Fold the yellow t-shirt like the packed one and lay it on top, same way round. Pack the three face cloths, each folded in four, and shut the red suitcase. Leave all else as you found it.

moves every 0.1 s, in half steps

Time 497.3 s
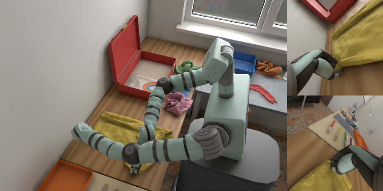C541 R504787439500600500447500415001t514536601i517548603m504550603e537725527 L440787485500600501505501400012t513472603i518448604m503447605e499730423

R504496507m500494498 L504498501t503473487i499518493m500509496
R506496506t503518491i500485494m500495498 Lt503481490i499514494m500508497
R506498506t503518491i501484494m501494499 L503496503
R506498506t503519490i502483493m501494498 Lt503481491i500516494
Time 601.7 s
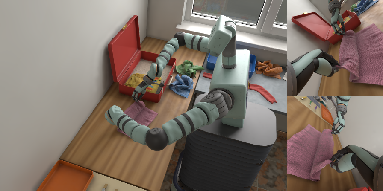C541 R503773550488599492416486447000t514537602i520549605m504550605e566713627 L476772509499599514508514401000t510461602i518455604m505455605e523711427

hold
hold
hold
R510502497501504502500 L510500497502498501500
R517506493499508502500 L517504493504496501500
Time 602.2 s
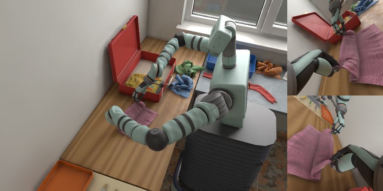C541 R504773550487599493416485448000t514537602i520549605m504550605e566714627 L477773509499599515508515402000t510461602i518455604m505455605e523712426

R524508489495512506500 L521508487507492502500
R529510487497514509500 L527510486509490502500
R531512486497516509500m500488494e513546496 L531512484509490502500
R531514484495518510500e513548494 L530512483511490501500
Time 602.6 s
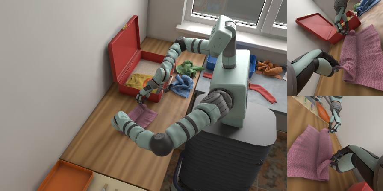C541 R509776547481598492412480457000t513537602i520549605m503551605e569723627 L482776506496598521515521403000t510460602i518456604m505455605e528712420

R531514484495516512500 L528512483513490502500
R529514485496516514500 L528514483513490502500
R529514485494516514500 L528514483514488504500
R529516485494514514500i497480490 L528514483514488504500
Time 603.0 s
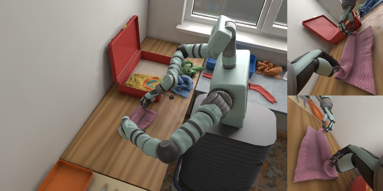C541 R515779543471595490410469470000t513537602i520549605m502550605e574736625 L487779502492595530522531408000t510460602i518456604m505455605e534715414

R525512486497512511500 L523512487511492503500
R518508490498510509500 L516508491509494502500
L509502495
hold
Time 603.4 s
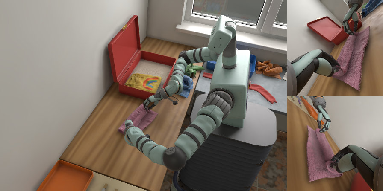C541 R518782541464593491410463477000t512537602i517549605m502550605e577744622 L491781500489593536526538411000t510460602i518456604m505454605e539719410

hold
hold
hold
R502496501
L502498499
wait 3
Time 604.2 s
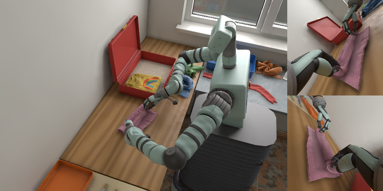C541 R518782541464593491410463476000t512537602i517549605m502550605e577744622 L491782500489593536526537411000t510460602i518456604m505454605e539719410

R504496501505498503500 L504496501500502506500
R504496499511494503500 L504496501498506513500
R505498496518492505500 L506496498495512518500
R507498496523490506500 L508496498494516523500
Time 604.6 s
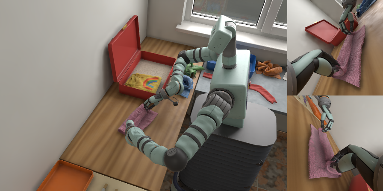C541 R519782541461592499413463468000t512537602i517550605m502550605e576743621 L491782499482592535516538409000t510460602i518455604m505454605e540719409

R509498495525488507500e481482491 L510498497495516525500
R509496495525486507500 L510498497495516526500
R510498497525486505500 L510498497495516526500
R508500498525488507500 L510498497493516525500e505506496
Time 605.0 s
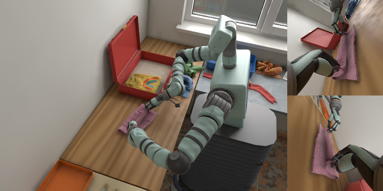C541 R520782540456589512419467453000t512537602i517550605m502550605e572740619 L493782498468588534498535407000t510460602i518455604m505454605e543722408

R507498496525488507500 L508498498493516525500t506477487e505504496
R507498496525488505500 L508498498495516526500e510512497
R507498496525488507500 L510498497495516526500e511514497
R509498495525488507500 L510498497493516525500e511514497
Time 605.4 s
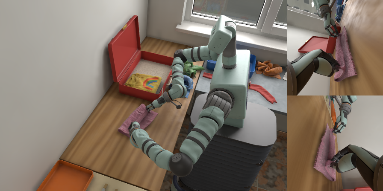C541 R521782539450583525425473439000t512537602i517550605m502550605e569738617 L494782498455582535480529406000t510460602i518455604m505454605e546723406

R510498497525488505500 L508498498493516525500e511516497
R508500498525488505500 L508498498495516526500e513516496
R508500498525488507500 L508500498495516526500e513516496
R509498495525488507500 L508498498493516525500e514516498
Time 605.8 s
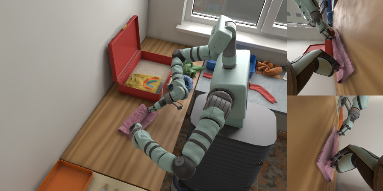C541 R522782539443574535433482428000t512537602i517550605m502550605e566736614 L494782497444574538463519409000t510460602i518455605m505454605e549726405

R509498495525488507500 L509498495493516525500e514516498
R508498498525488505500 L509500495495516525500e514516498
R508500498520490504500 L508500498496512520500e510514499
R506498498514492504500 L504498499496508516500
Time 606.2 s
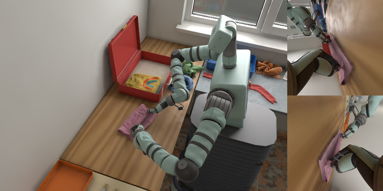C541 R523782538437565542440493420000t512537602i517550605m502550605e563734610 L495782496437565542452509413000t510460602i518455605m505454605e552729404

R504498501
L502496501499502502500
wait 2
Rt504522488i500481491m502489495
Rt503518491i500484493m502491496 Lt505484492i498513494m499507496
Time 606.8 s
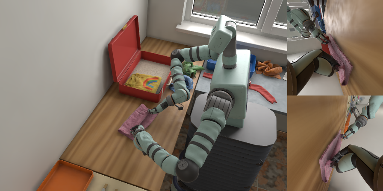C541 R523782538436564542441494420000t512537602i517550605m502550605e563734610 L495782496436564542450507414000t510460602i518455605m505454605e553730404

R502498499t503516493i500485494 Lt503498499i499504498m499501499
Rt502511495i500488495m501493497 L504498501t503510502i501497500m499497500
R503500497t501499500i501496499m500498499 L507500502t505511503i503497501
R507502494t500491502i501501500m500501500 L510500499t505515503i502492501m500495500
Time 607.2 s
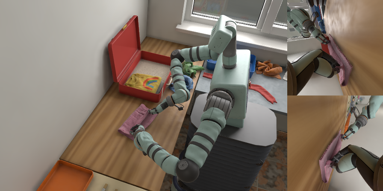C541 R523783538436564542441493420001t513536603i517550605m504550606e563735610 L496783496436564542450507414002t511467603i518452605m503451605e553730404

R510502491t500490502i501502500 L514502498m500497500
R515502487t500488502i500506500m500505500 L519502494499500498500t501507500i500494500m500495500
R519502486498500499500t500494501i500503500m500502500 L522502491t499501500i499498500m500498500
R523500485496500495500t500494500i500505500m500505500 L526500490497500497500t499503500i499496500m500495500
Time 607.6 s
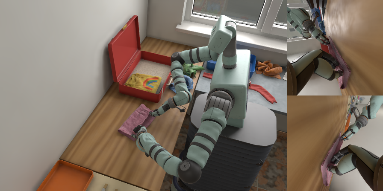C541 R526784535436565542441493420016t513525605i518554605m503554606e563738607 L499784495436565542450507414017t514476605i518446605m503447605e555729403

R525500484496500493500t500499500i500501500m500501500 L528498488494500493500t499501500i500498500m500497500
R527494486495500491500t500496500i500505500m500505500e500506492 L529494485493500492500t500504500i500496500m500495500
R529488485492500488500t500499500i500502500m500502500e497502497 L526488484492500488500t500502500i500498500m500498500
R526482488490502486500t500496500i500504500m500504500e501500502 L520482484491500484500t500504500i500496500m500496500
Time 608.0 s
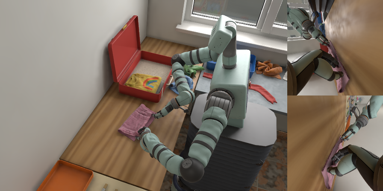C541 R531783531442571539440494420023t513522605i518557605m503557606e564740606 L505783491441571538451506413023t513479605i518443605m503442605e555721400

R521478494488502487500t500498500i500501500m500501500e502498506 L514478485491498484500t500502500i500498500m500498500
R518474497485504486500t500497500i500503500m500503500e501496510 L511474488492496481500t500503500i500497500m500497500
R515472502485506484500i500501500m500501500e502496512 L505470490492494480500
R512466505485506486500t500498500i500502500m500503500e503492516 L503466489492494480500t500502500
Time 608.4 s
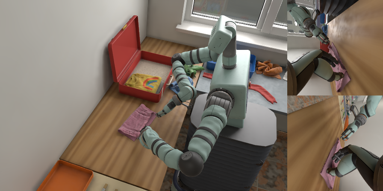C541 R535779530452581532437493423028t512519605i518560605m503560606e564739608 L508778488451581532455507411029t513481605i518440605m503440605e552711400

R512464505485506486500e503488516 L502464491492494481500i500499500m500499500
R508468506488506489500t500498500i500502500 L500468494493496485500t500501500
R506476507491504492500 L501474496497498489500
R504486505 L501484498498498494500
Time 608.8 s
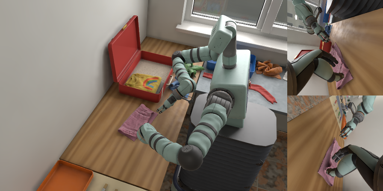C541 R537772531460588526433492426031t512517605i518561605m503562606e565737611 L508772486460588526458508409031t513482605i518439605m503439605e551703401

hold
hold
hold
R493498498499498496500 L501492498498496494500
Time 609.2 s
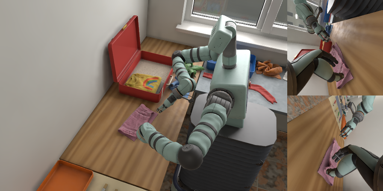C541 R537772531461588526433492426032t512517605i518562605m503562606e565737611 L508772486461589525460508409031t513483605i518439605m503439605e551702401

R479498494495496491500t500498500i500502500m500502500 L500486494497492489500
R468496491494494487500 L497480489493486485500
R459496489491492484500 L495476483492482481500
R457496488490492482500t501498500i500502500m500502500 L496476480491480478500
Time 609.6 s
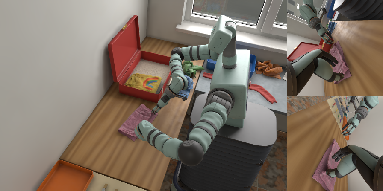C541 R529772529470593519436496423035t512515605i518564605m503564606e563732612 L507768482471594517471508405031t513483605i518439605m503439605e551697401

R457496488490492482500 L496476480491480478500
R457498490490492482500t500497500i500503500m500503500 L496476480491480478500
R459498489491492484500t500498500i500502500m500502500 L496478480491480478500
R461498489491492484500t500497500i500503500m500503500 L498478480491480478500
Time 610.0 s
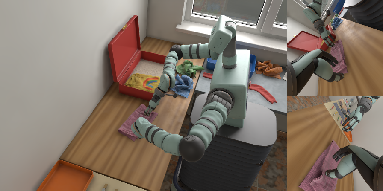C541 R520773526482598512441499419041t513513605i518566605m503566606e560727611 L506764478486599507488505401031t513483605i518439605m503439605e551692402

R462500491490492482500 L497478478491480478500
R462500491489492484500t500497500i500503500m500502500 L496478478492478480500
R460504491490494486500i500501500 L497480476493476483500
R459514489492496488500t500497500i500502500m500503500 L498480473495474491500
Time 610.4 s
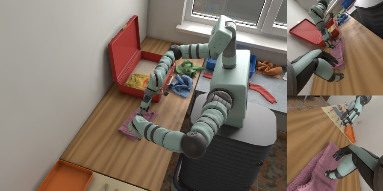C541 R510774523495600504445500416045t513510605i518569605m503568606e558725608 L505760472500600500506500400031t513483605i518439605m503439605e552687402

R461524489493498492500m500502500 L498480471499470498500
R470534490494498493500t500497500i500503500m500503500 L499480475500468500500
R480540496496498495500 L500484479500472500500
R492538500497500497500 L500488487501480502500
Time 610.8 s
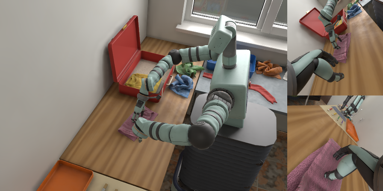C541 R504783521500600500447500415051t512508605i518571605m503571606e557729601 L504757467500600500528500404031t513483605i518439605m503439605e557676404

R500530500 L503492495500488500500
R502516501 L503494497500494500500
hold
L502498499
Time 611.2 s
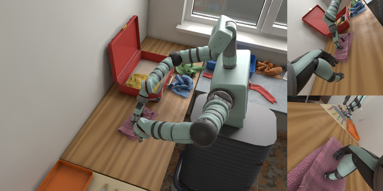C541 R504786521500600500446500416052t512507605i518571605m503571605e558732600 L504756466500600501532501405031t513483605i518439605m503439605e558674405

hold
Rt501502500i500498500m500498500
Rt501507500i499495500m500497500
Rt501516498i499490499m500495499
Rt501522497i499486499m500492499
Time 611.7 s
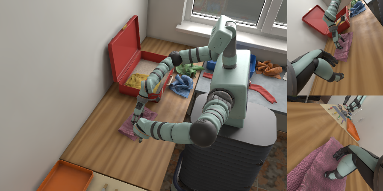C541 R504786521500600500446500416044t513511605i517568605m503569605e558732600 L504757466500600501532500405031t513483605i518439605m503439605e558674405

Rt501521496i500486498m500491499
Rt501512497m500492499
Rt500504499
Rt500498501i500499500m500498500
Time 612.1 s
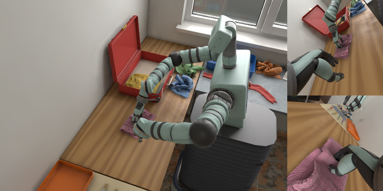C541 R504786521500600500446500416016t513529602i517555604m503559604e558732600 L504757466500600500532500405031t513483605i518439605m503439605e558674405

Rt499491502i500505501m500502501
Rt499487503i500508502m500504502
Rt499487502i500508501m500505501
Rt500488501i500507501m500505501
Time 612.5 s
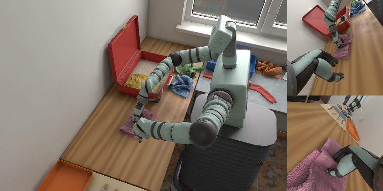C541 R504786521500600500446500416031t512518604i517562605m503562605e558732600 L504757466500600500532500405031t513483605i518439605m503439605e558674405

Rt500491501i500506501
Rt500493501m501503501
Rt500500501i500500501m500499501
Rt501507499i500497499m500499500
Rt501517497i500490498m500496499
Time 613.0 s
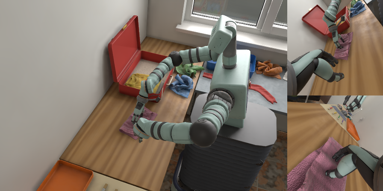C541 R504786521500600500446500416038t512513605i517564606m503564605e558732600 L504757466500600500532500405031t513483605i518439605m503439605e558674405

Rt502525494i500485496m500493498
Rt502526492i500483496m500491498
Rt502522492i500485496m500491498
Rt502515495m500493499
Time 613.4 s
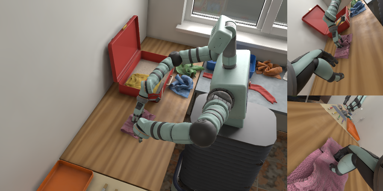C541 R504786521500600500446500416009t514533601i518553603m503557603e558732600 L504757466500600501532500405031t513483605i518439605m503439605e558674405

Rm500494499
Rt502516494i499487496m500493499
hold
Rt502518492i499484495m501491498
Rt502520490i499482493m501490497
Rt502521489i499482493
Rt503523488i499481492m500490496
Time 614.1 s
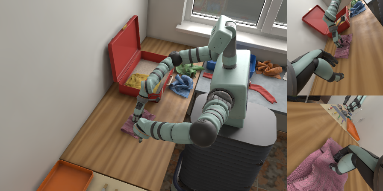C541 R504786521500600500446500416006t513533602i517552604m504553604e558732600 L504757466500600500532500405031t513483605i518439605m503439605e558674405

hold
Rt503524488i501481492
hold
Ri502481492m501490496
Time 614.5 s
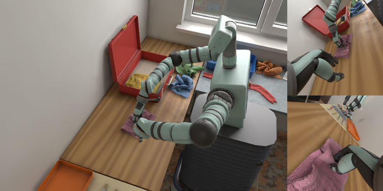C541 R504786521500600500446500416006t514533603i518551604m503552604e558732600 L504757466500600500532500405031t513483605i518439605m503439605e558674405

Rt503525487i498481492
hold
Rm500490496
Rt503527486i493486494
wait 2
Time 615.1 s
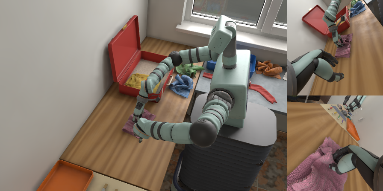C541 R504786521500600499446500416004t513532603i522546604m504551604e558732600 L504757466500600500532500405031t513483605i518439605m503439605e558674405

Ri494485493
Rt503527486
R502496501m500489496
R502490501i495484492
R502480501t504527486
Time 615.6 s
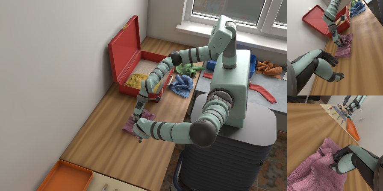C541 R504785521500600500446500416003t512533603i520546604m505551605e558732600 L504757466500600500532500405031t513483605i518439605m503439605e558674405

R502472501t504527486
R502470501t505527486i497483492
R502470501
R504468501
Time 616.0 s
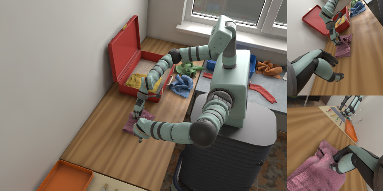C541 R504778521500600500446500416003t511533603i519546604m505550605e557728602 L504757466500600501532500405031t513483605i518439605m503439605e558674405

R504470501m499489495
R502476501t505528485i498483491
R502482501
R502488501
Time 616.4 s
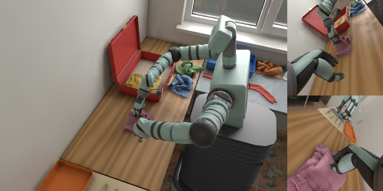C541 R504774521500600500446500416003t510533603i517546604m502550605e556726602 L504757466500600500532500405031t513483605i518439605m503439605e558674405

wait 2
Ri499482491
R502496501
R502488501
R502476501
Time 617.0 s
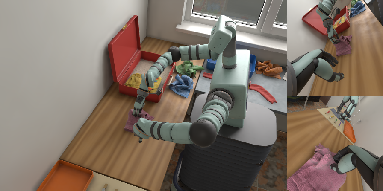C541 R504773521500600500446500416003t510533603i518546604m502550605e556725603 L504757466500600500532500405031t513483605i518439605m503439605e558674405

R502464501500498500500
R502454501
R502450501e490466503
R505450503500498500500
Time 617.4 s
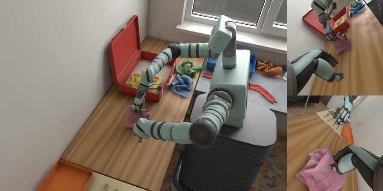C541 R504765521500600500447500415003t510533603i518546604m502550605e554719604 L504757466500600501532500405031t513483605i518439605m503439605e558674405

R504452505
R504452507500496500500
R507454510
R509456516500496500500
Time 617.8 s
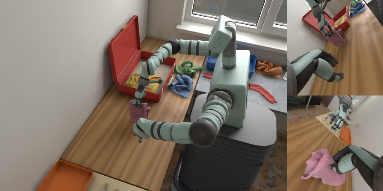C541 R505755522500600500449500414003t510533603i518546604m502550605e554713606 L504757466500600501532500405031t513483605i518439605m503439605e558674405

R507464517
R506474513500498500500
R506484507
hold
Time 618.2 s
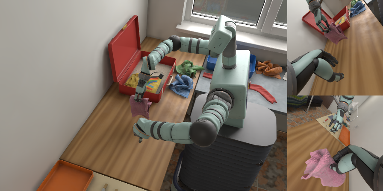C541 R506749525500600500451500413003t511533603i518546604m502550605e554710608 L504757466500600500532500405031t513483605i518439605m503439605e558674405

hold
hold
hold
hold
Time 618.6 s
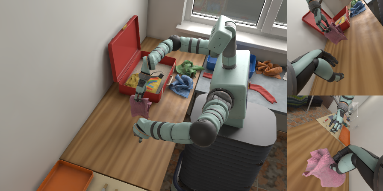C541 R506749525500600500451500413003t511533603i518546604m502550605e554710608 L504757466500600501532500405031t513483605i518439605m503439605e558674405

hold
hold
hold
hold
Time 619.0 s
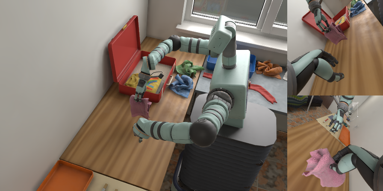C541 R506749525500600500451500413003t511533603i518546604m502550605e554710608 L504757466500600500532500405031t513483605i518439605m503439605e558674405

hold
hold
hold
hold
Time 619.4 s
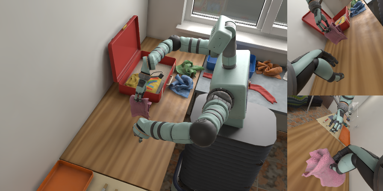C541 R506749525500600500451500413003t511533603i518546604m502550605e554710608 L504757466500600500532500405031t513483605i518439605m503439605e558674405

hold
hold
hold
hold
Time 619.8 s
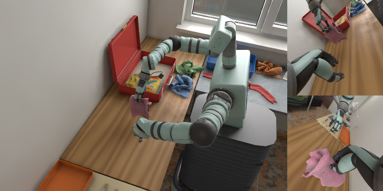C541 R506749525500600500451500413003t511533603i518546604m502550605e554710608 L504757466500600500532500405031t513483605i518439605m503439605e558674405

hold
hold
hold
hold
hold
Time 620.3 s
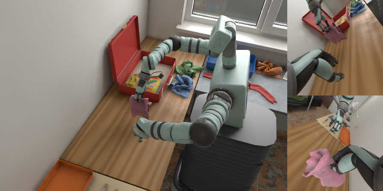C541 R506749525500600500451500413003t511533603i518546604m502550605e554710608 L504757466500600500532500405031t513483605i518439605m503439605e558674405

R505488515
R507476531500498500500
R512466547
R513458559500498500500
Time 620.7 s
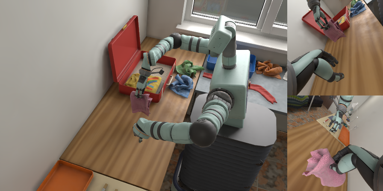C541 R507745531500600500451500413003t511533603i518546604m502550605e556707614 L504757466500600501532500405031t513483605i518439605m503439605e558674405

R513458565
R511462566500498500500
R511468566500496500500
R510474568
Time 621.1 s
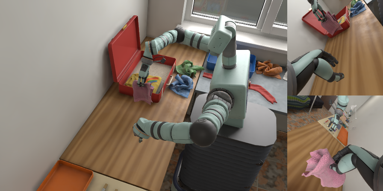C541 R509737545499600500453500412003t511533603i518546604m502550605e563704624 L504757466500600501532501405031t513483605i518439605m503439605e558674405

R510484568501498498500
R510492568501498498500
R506494569500496500500
R505496572
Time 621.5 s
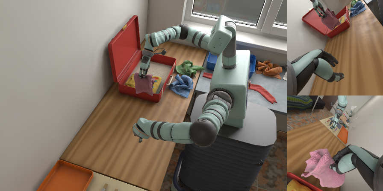C541 R510735561500600500455500411003t511533603i518546604m502550605e570704633 L504757466500600501532501405031t513483605i518439605m503439605e558674405

R504498574500498500500
R502498575500498500500
R502498575502496499500
R499496573
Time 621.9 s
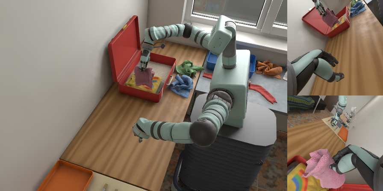C541 R511735577500600500457500410003t511533603i518546604m502550605e578705639 L504757466500600501532500405031t513483605i518439605m503439605e558674405

R499496573500498500500
R499498573500498500500
R500498575502496499500
R499496573
